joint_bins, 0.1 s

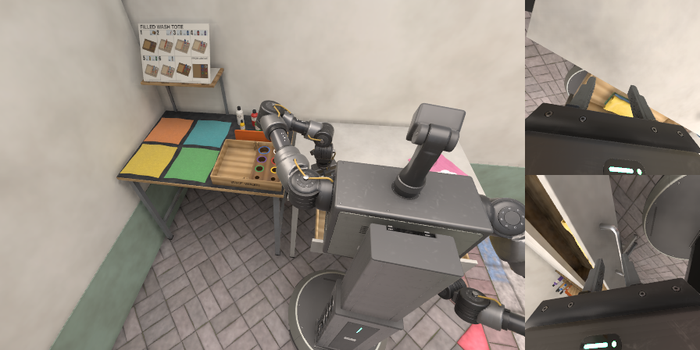R joints -55 41 -44 134 32 -23 -76, 113 -198 754, 58 35 -74, -78 -5 -63, 31. L joints 95 33 -111 130 -66 -12 30, 408 184 897, 6 -13 -99, 44 -88 15, 59. Torso joints 744. Base. Camera -435 239 1855, 64 20 -74, 23 -97 -6

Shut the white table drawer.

128 122 127 125 130 128 123 68 128 128 128 128 128 128 128 136 128 128 128 128
